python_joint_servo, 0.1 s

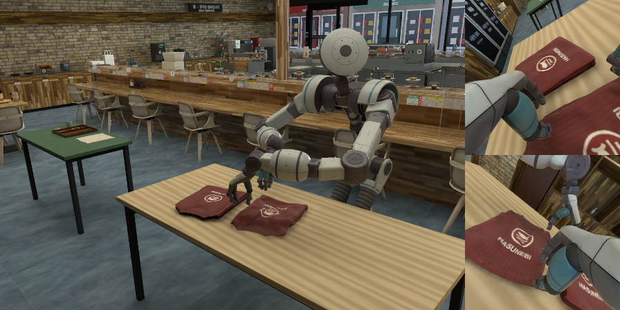R joints 33 58 -37 139 18 -60 45, 515 -170 97, 16 7 -99, 92 35 17, 36, tips 22 30 153, 29 86 155, 6 86 155. L joints 88 21 -75 86 69 -61 -9, 735 -115 94, -4 9 -100, -35 93 10, 46, tips 21 -25 153, 29 -91 155, 6 -91 155. Torso joints 450. Base. Camera 1862 1296 909, -58 -76 -30, -79 62 -4
right.servo_j([0.568, 1.019, -0.644, 2.421, 0.311, -1.052, 0.777])
right.gripper.move(0.036)
right.move_thumb(0.022, 0.030, 0.153)
right.move_index(0.029, 0.086, 0.155)
right.move_middle(0.006, 0.086, 0.155)
left.servo_j([1.544, 0.366, -1.312, 1.496, 1.208, -1.066, -0.166])
left.gripper.move(0.046)
left.move_thumb(0.021, -0.025, 0.153)
left.move_index(0.029, -0.091, 0.155)
left.move_middle(0.006, -0.091, 0.155)
torso.move(0.450)
base.move(0.000, 0.000, 0.000)

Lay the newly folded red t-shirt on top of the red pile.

right.servo_j([0.605, 0.950, -0.682, 2.420, 0.299, -1.102, 0.743])
right.move_thumb(0.022, 0.029, 0.153)
left.servo_j([1.532, 0.423, -1.297, 1.534, 1.216, -1.076, -0.160])
left.move_thumb(0.021, -0.024, 0.153)
base.move(0.004, -0.012, -0.021)
